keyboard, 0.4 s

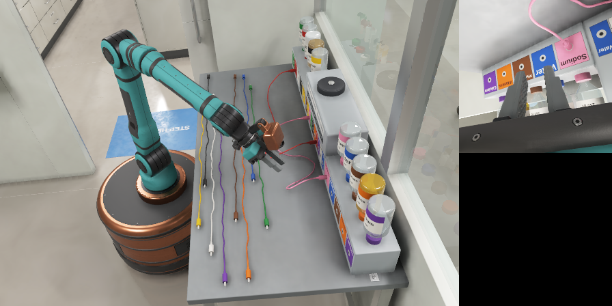R 59 888 887, 68 68 -28, 39 -1 92, 22. Camera 1031, -8 68 73, 99 11 0

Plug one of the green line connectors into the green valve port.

> a23 f3 s23 e21
